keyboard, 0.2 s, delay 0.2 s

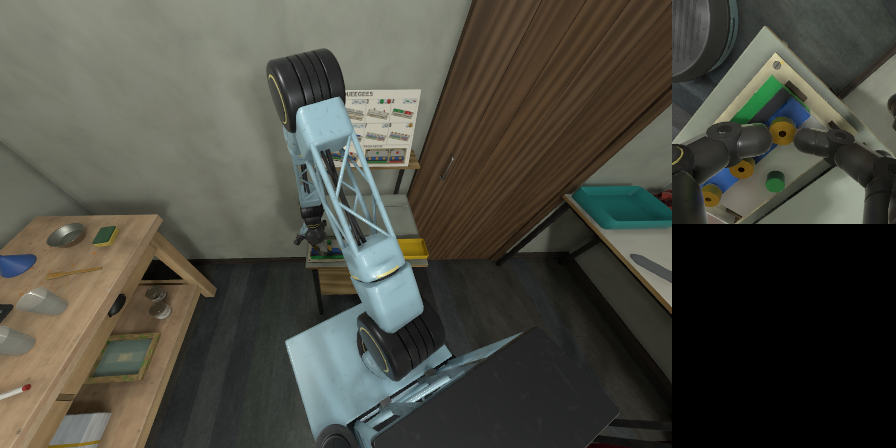R -92 886 569, 0 100 -1, -66 1 75, 17, tips 0 -22 158, 30 98 175, 0 18 161, -30 97 175. Camera 937, 0 78 63, 100 0 0

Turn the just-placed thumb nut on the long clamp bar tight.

> d1 e21 x15
